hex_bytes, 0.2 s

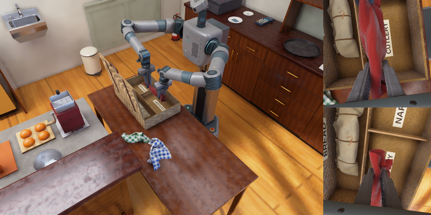R -117 1211 1425, 7 99 -15, 81 3 58, 16. L -24 1211 1303, -15 98 15, 82 3 58, 26. Base. Camera 1403, -1 71 70, 100 1 0

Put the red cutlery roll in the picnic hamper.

83D7D98D88867F57E7E417E77D88E18777FE81ED10800800800
